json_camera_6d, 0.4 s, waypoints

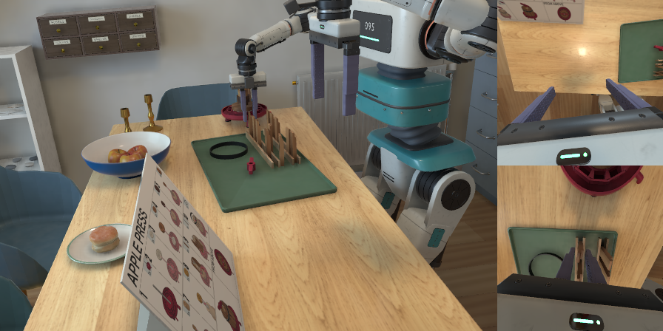R 5 -180 1797, 6 92 40, 99 -11 12, 26. L 175 -136 1000, 6 92 40, -30 -36 88, 128. Base. Camera 640, -6 -92 -40
{"right": {"position": [0.005, -0.180, 1.797], "rotation": [-0.156, -0.384, 0.910, 0.986, -0.114, 0.120], "gripper": 0.026}, "left": {"position": [0.175, -0.136, 1.000], "rotation": [-0.951, 0.175, -0.255, -0.303, -0.363, 0.881], "gripper": 0.128}, "base": [0.000, 0.000, 0.000]}

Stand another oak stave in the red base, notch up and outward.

{"right": {"position": [0.006, -0.178, 1.799], "rotation": [-0.161, -0.383, 0.910, 0.985, -0.116, 0.125], "gripper": 0.000}, "left": {"position": [0.176, -0.136, 1.000], "rotation": [-0.951, 0.175, -0.255, -0.303, -0.363, 0.881], "gripper": 0.128}, "base": [0.000, 0.000, 0.000]}
